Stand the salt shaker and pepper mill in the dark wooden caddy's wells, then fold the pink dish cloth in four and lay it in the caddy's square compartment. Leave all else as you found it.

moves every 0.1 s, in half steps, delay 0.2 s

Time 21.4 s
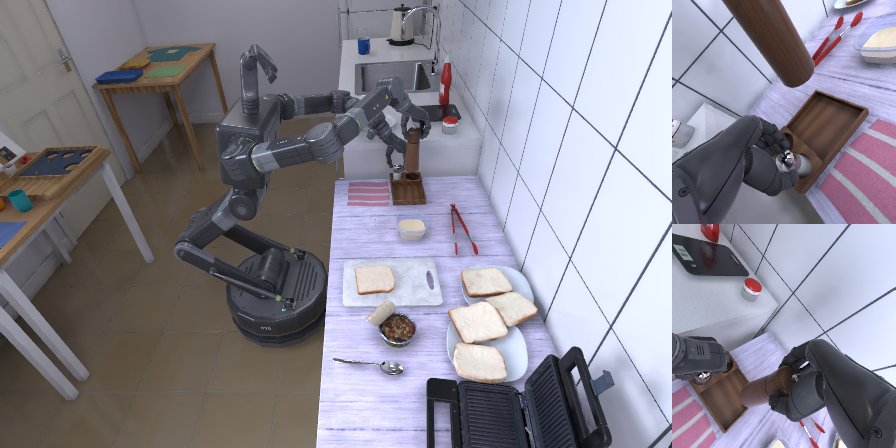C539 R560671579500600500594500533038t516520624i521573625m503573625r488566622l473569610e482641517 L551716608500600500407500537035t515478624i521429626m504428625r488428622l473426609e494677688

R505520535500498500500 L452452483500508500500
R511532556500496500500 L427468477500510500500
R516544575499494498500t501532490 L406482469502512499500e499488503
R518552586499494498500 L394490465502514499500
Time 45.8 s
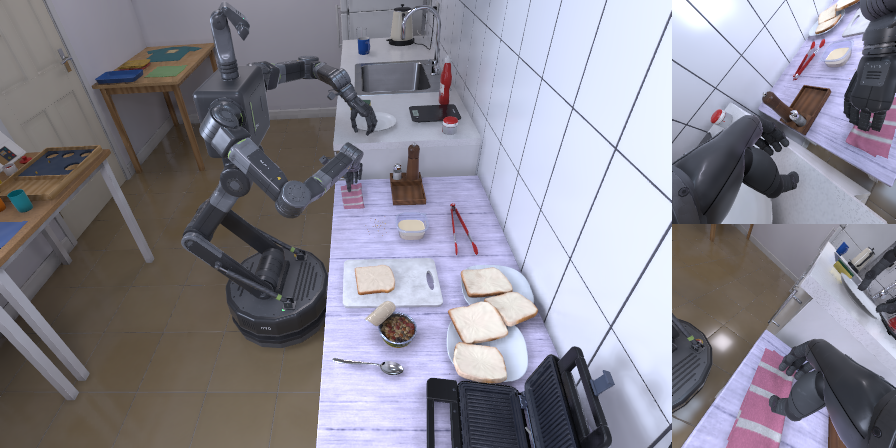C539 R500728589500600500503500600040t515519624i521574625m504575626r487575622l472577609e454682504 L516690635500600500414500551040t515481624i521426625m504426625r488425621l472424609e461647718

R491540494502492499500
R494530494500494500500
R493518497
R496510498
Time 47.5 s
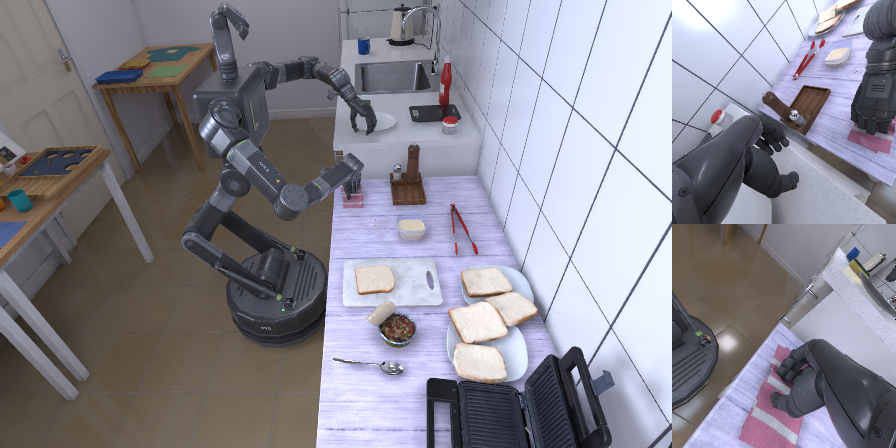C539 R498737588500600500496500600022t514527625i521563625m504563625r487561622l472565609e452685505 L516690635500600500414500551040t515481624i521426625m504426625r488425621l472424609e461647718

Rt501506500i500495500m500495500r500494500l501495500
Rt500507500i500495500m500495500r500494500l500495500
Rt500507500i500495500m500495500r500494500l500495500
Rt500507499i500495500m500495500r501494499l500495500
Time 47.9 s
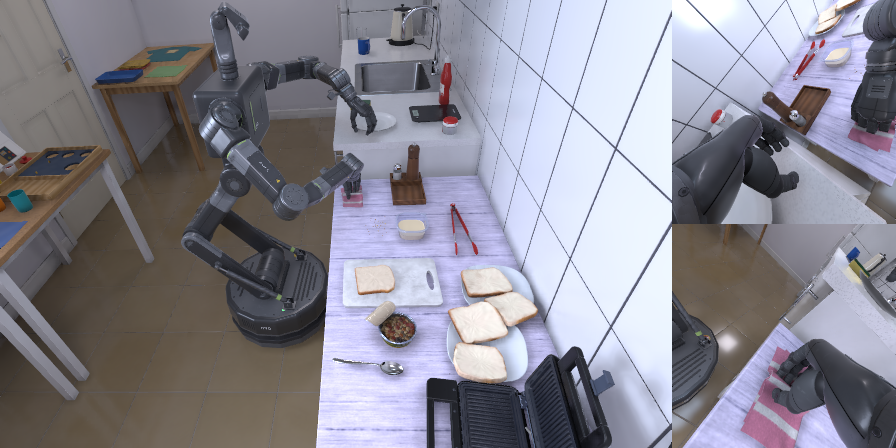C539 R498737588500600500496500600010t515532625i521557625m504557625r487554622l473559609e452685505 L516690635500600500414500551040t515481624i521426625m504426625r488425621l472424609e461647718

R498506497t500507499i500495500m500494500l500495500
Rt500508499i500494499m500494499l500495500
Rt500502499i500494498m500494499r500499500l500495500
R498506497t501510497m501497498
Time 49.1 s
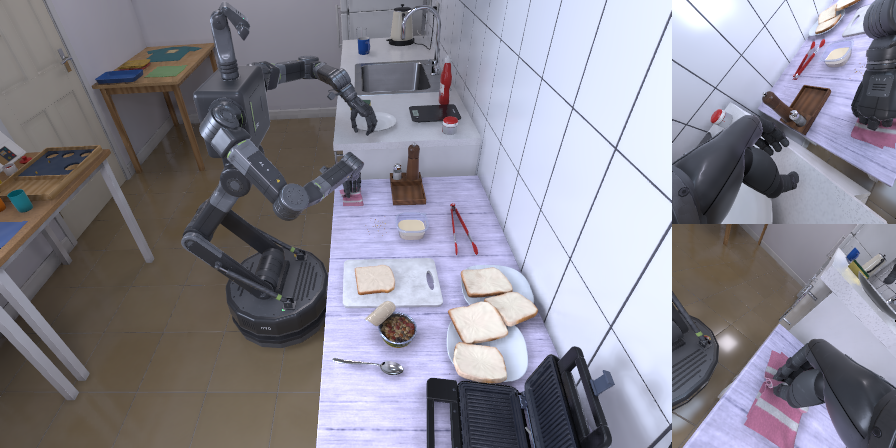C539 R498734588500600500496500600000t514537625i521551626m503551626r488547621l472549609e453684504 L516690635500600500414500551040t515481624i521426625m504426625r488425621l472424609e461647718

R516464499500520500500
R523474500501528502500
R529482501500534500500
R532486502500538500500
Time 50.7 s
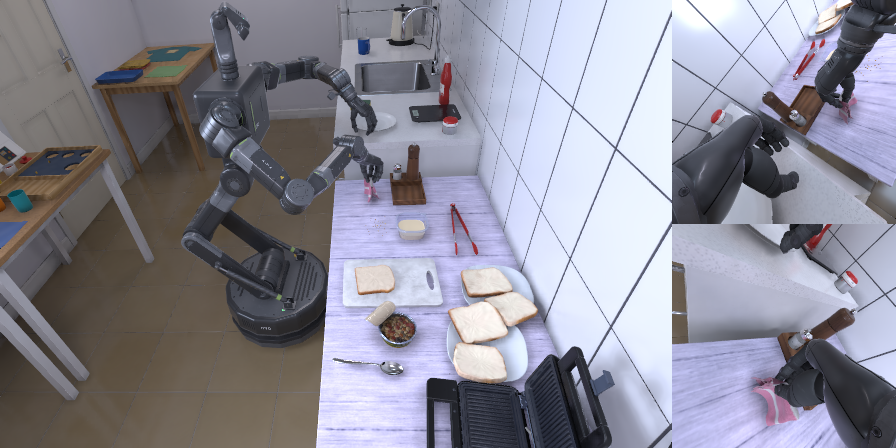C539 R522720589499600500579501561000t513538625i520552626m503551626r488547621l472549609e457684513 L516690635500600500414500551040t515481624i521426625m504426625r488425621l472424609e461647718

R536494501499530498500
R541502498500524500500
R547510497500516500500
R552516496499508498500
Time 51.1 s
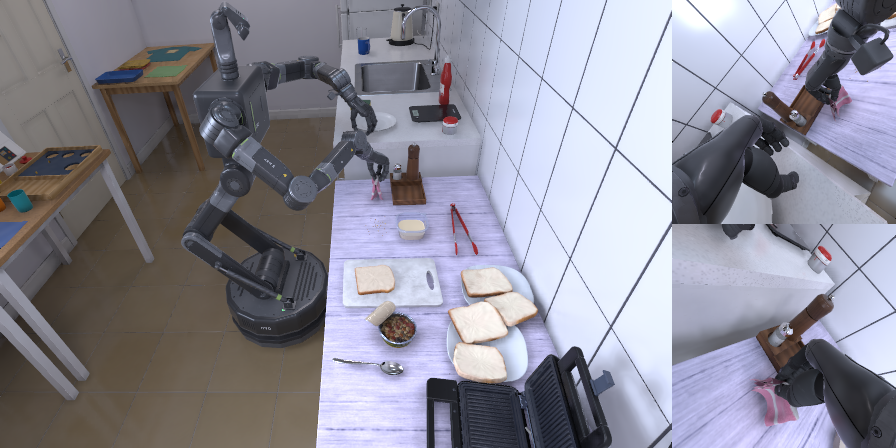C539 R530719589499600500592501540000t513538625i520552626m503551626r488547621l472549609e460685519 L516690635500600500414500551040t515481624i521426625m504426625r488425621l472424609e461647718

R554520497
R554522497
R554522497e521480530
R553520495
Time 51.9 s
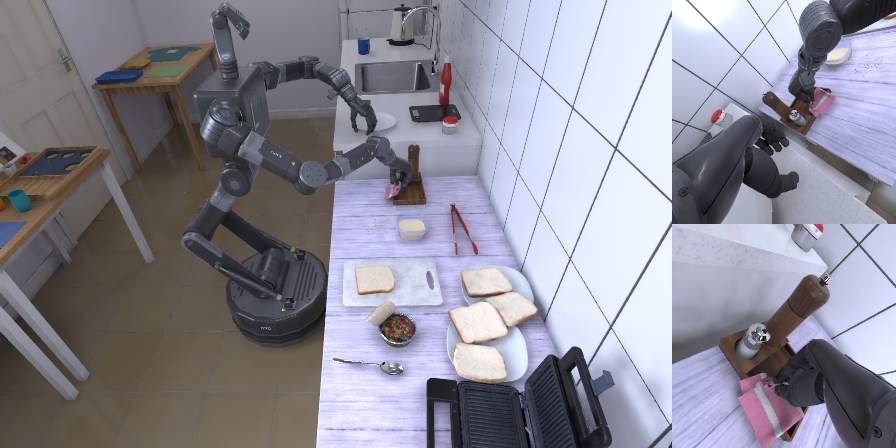C539 R553728588499600500594501535000t513538625i520552626m503551626r488547621l472549609e468678533 L516690635500600500414500551040t515481624i521426625m504426625r488425621l472424609e461647718

R539514495
R534510498e521464541
R525506499e517466532
R517502497e512476523
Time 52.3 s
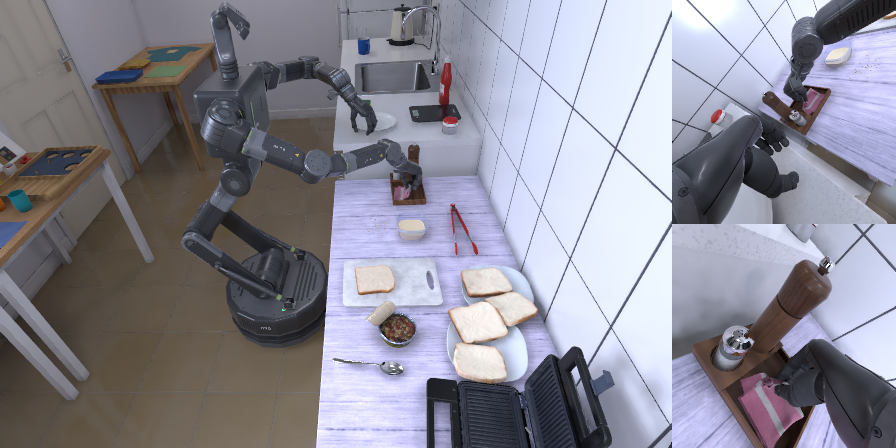C539 R562732588499600500594501535000t513538625i520552626m503551626r488547621l472549609e472672543 L516690635500600500414500551040t515481624i521426625m504426625r488425621l472424609e461647718

Re504488514
R501498497
hold
hold
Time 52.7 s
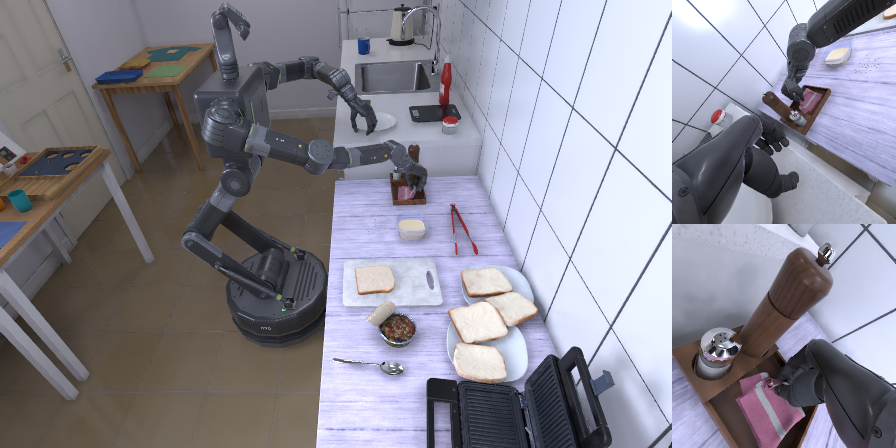C539 R566733588500600500594500535000t513538625i520552626m503551626r488547621l472549609e474668546 L516690635500600500414500551040t515481624i521426625m504426625r488425621l472424609e461647718

hold
Rt503517494i500491497m501496497r500503500l500503500
Rt503505497i501501499m501504498r499509500l499510501
Rt502494499i501512501m501512500r500513501l499515501
Rt502491500i501512500m501512500r500516501l500514500
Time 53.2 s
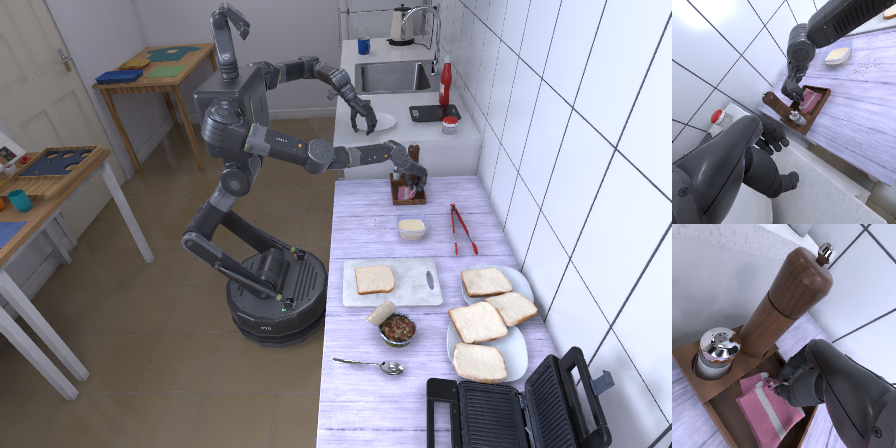C539 R566733588500600500594500535000t513538625i520553626m503552626r488550621l472552610e474668546 L516690635500600500414500551040t515481624i521426625m504426625r488425621l472424609e461647718

Rt501489500i500511499m501510500r500509500
Rt500494500i500504499m500504499r500505499l501504499
Rt500498500i500501500m500501500
Ri500499500r500501500
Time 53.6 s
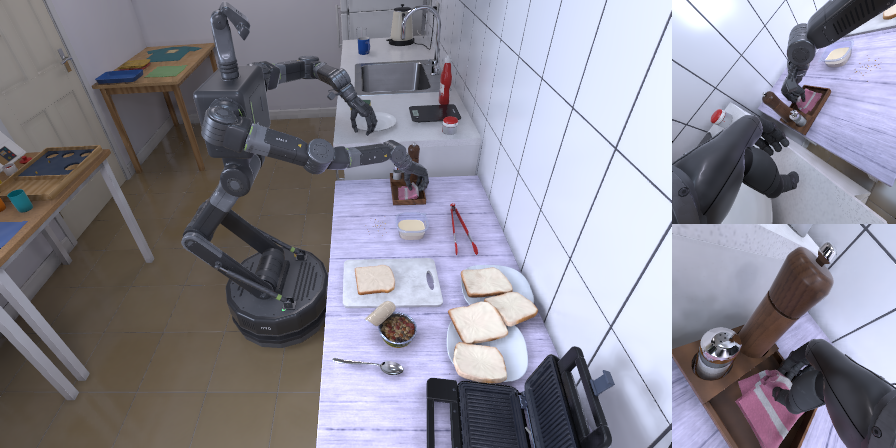C539 R565733588500600500594500535020t515530624i521565625m504564625r487564622l472565610e474668546 L516690635500600500414500551040t515481624i521426625m504426625r488425621l472424609e461647718

hold
R496498498e502494496
Re503494493
R496498498
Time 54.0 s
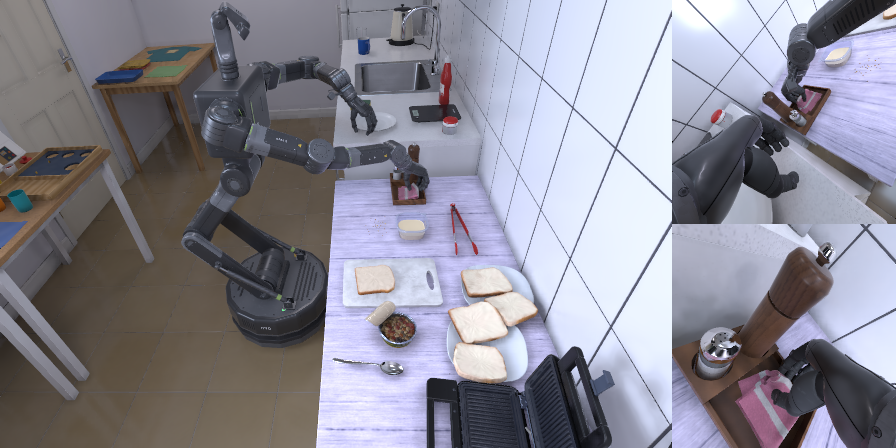C539 R565733588500600500594501535021t515529624i521564625m504565625r487565622l472566609e474668545 L516690635500600500414500551040t515481624i521426625m504426625r488425621l472424609e461647718

R496494500
R494486499e504490488
R493474497e507482477
R493460497e507482470
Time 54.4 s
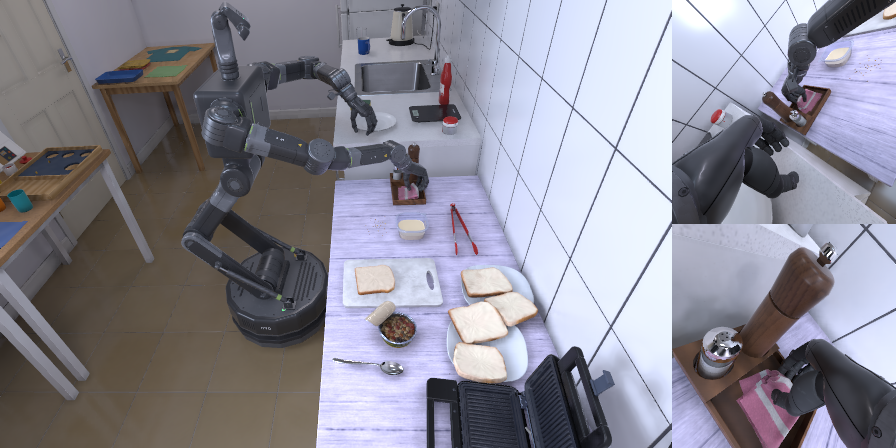C539 R565731588500600500594500535021t515529624i521564625m504565625r487565622l472566609e474667543 L516690635500600500414500551040t515481624i521426625m504426625r488425621l472424609e461647718

R479452497e503490451
R460446492
R434444484
R413444481
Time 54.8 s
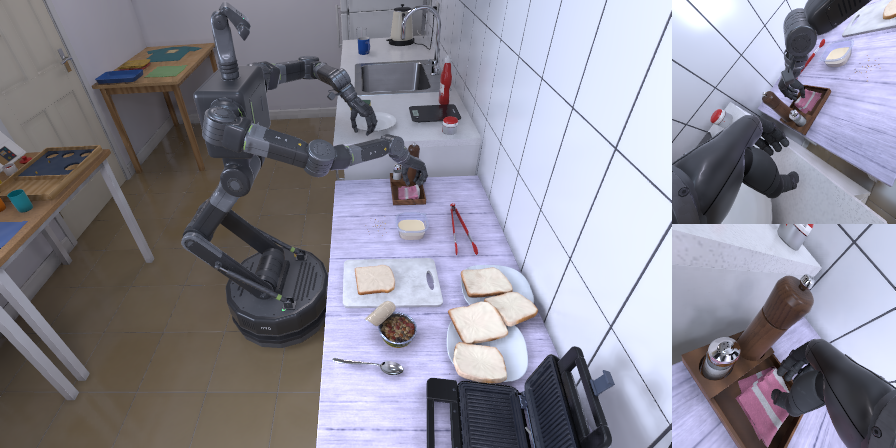C539 R559722587500600500594500535021t515529624i521564625m504565625r487565622l472566609e475665532 L516690635500600500414500551040t515481624i521426625m504426625r488425621l472424609e461647718

R403446480
R401446481501500502500
R404446482e476488430
R408448484e478484441
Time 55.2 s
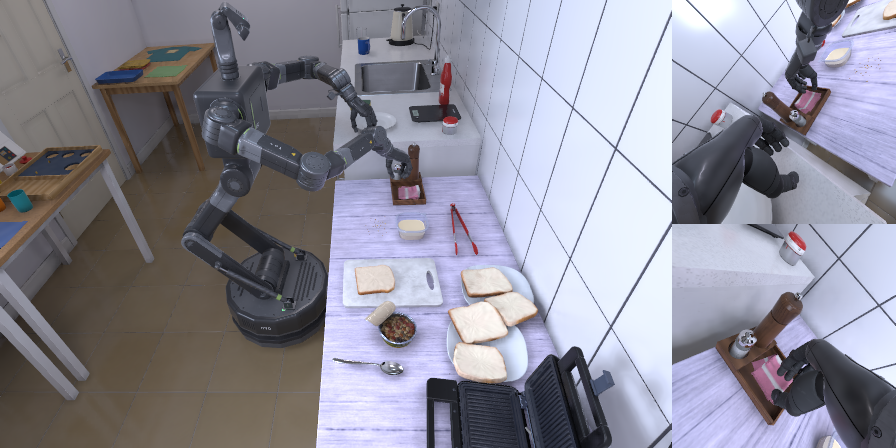C539 R542712584501600500594499535021t515529624i521564625m504565625r487565622l472566609e470665513 L516690635500600500414500551040t515481624i521426625m504426625r488425621l472424609e461647718

R426458487e483486457
R449470489
R472484494
R489492497
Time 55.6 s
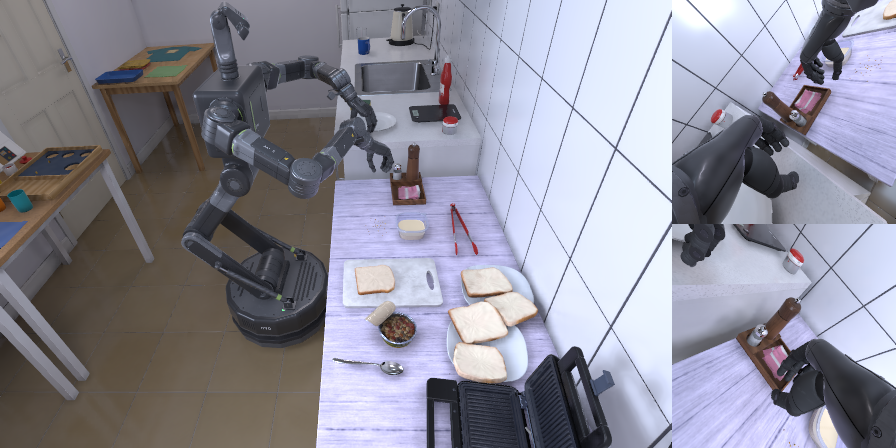C539 R527703581500600500594500535021t515529624i521564625m504565625r487565622l472566609e465663503 L516690635500600500414500551040t515481624i521426625m504426625r488425621l472424609e461647718

hold
hold
hold
hold
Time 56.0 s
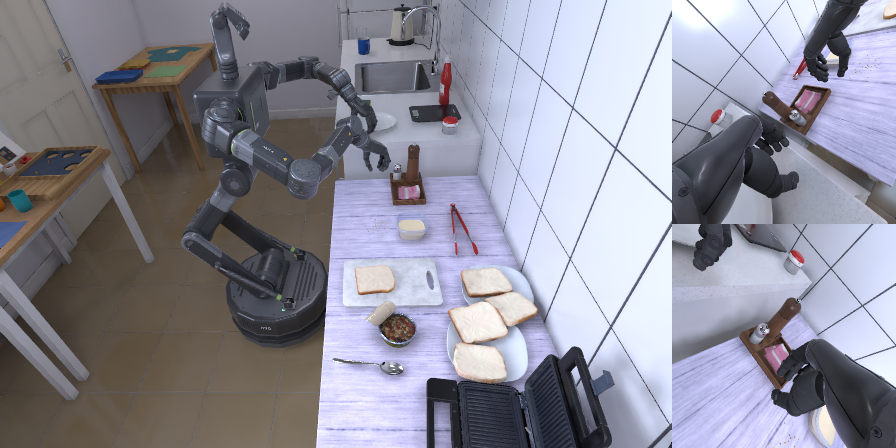C539 R526703581500600500594500535021t515529624i521564625m504565625r487565622l472566609e465662502 L516690635500600500414500551040t515481624i521426625m504426625r488425621l472424609e461647718

hold
hold
hold
hold
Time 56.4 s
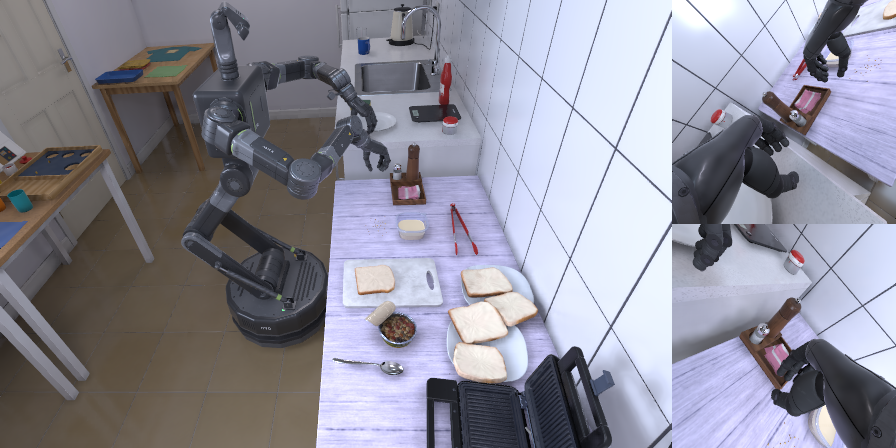C539 R526703581500600500594500535021t515529624i521564625m504565625r487565622l472566609e465662502 L516690635500600500414500551040t515481624i521426625m504426625r488425621l472424609e461647718

hold
hold
hold
hold
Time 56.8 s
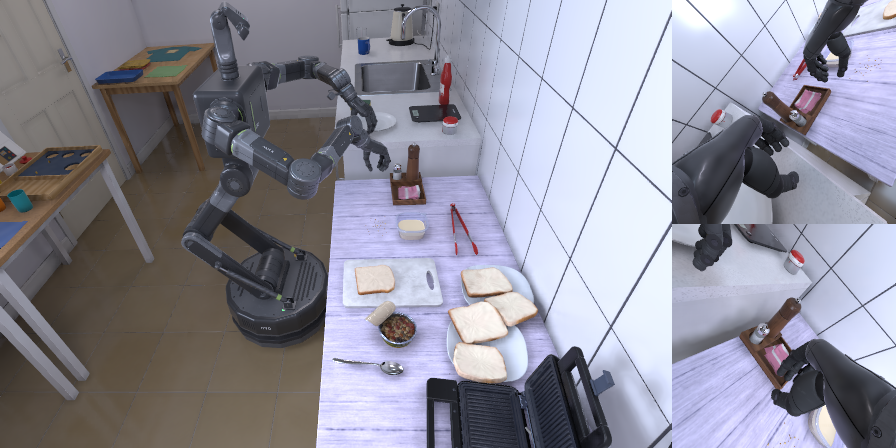C539 R526703581500600500594500535021t515529624i521564625m504565625r487565622l472566609e465662502 L516690635500600500414500551040t515481624i521426625m504426625r488425621l472424609e461647718

done
